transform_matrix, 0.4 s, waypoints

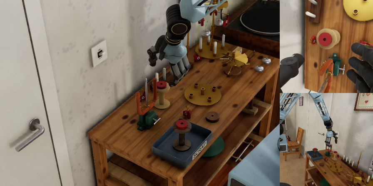R 689 -97 213, 33 -12 -94, -94 -12 -32, 89, tips 0 -57 176, 30 56 178, 0 55 178, -30 55 178. Camera -301 1046 1223, 57 -57 -59, -73 -68 -4
matrix: 0.074 -0.942 0.329 0.689 -0.986 -0.118 -0.116 -0.097 0.148 -0.315 -0.937 0.213; gripper: 0.089; thumb: 0.000 -0.057 0.176; index: 0.030 0.056 0.178; middle: 0.000 0.055 0.178; ring: -0.030 0.055 0.178

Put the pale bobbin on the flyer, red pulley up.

matrix: -0.056 -0.927 0.372 0.732 -0.997 0.033 -0.070 -0.125 0.052 -0.375 -0.926 0.166
